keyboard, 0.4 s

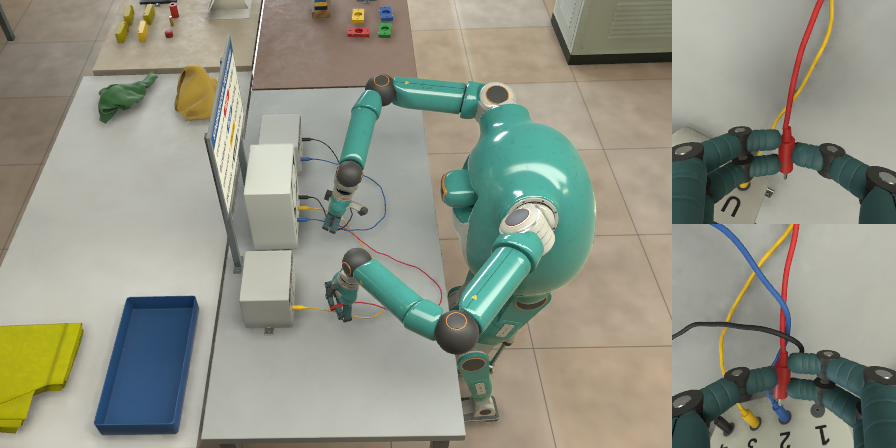R -65 1466 1339, -23 97 11, -34 2 -94, 5, tips 0 -13 129, 12 11 130, -12 9 131. L -55 1465 1039, -25 96 13, 34 22 -91, 6, tips 0 14 129, 12 -10 129, -12 -9 131. Base. Camera 2385, -3 74 67, 100 4 0

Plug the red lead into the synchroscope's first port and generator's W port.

R> a20 f10 s4 i4 q13 l6 x5 L> a26 f11 w70 i1 e15 l4 x6
